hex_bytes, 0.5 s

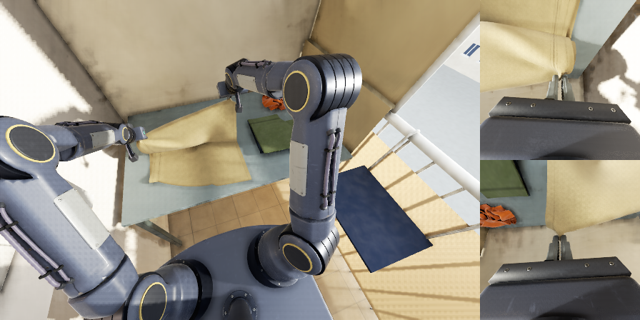R -45 459 647, -20 77 61, -95 0 -31, 4. L -443 573 511, -20 76 61, -95 0 -31, 6. Base. Camera 1541, 0 83 56, 100 0 0

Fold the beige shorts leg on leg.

6C98048F2800800800FFF78B80384B800800800F10800800800
